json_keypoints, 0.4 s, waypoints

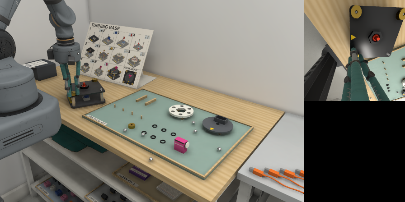R 394 247 873, 1 0 -100, 95 31 1, 24. Camera -171 -648 1319, 69 58 -43, 64 -77 1
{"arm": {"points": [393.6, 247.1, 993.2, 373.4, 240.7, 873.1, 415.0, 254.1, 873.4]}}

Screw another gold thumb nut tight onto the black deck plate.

{"arm": {"points": [393.2, 247.4, 992.1, 376.8, 258.4, 872.2, 410.2, 238.1, 872.1]}}
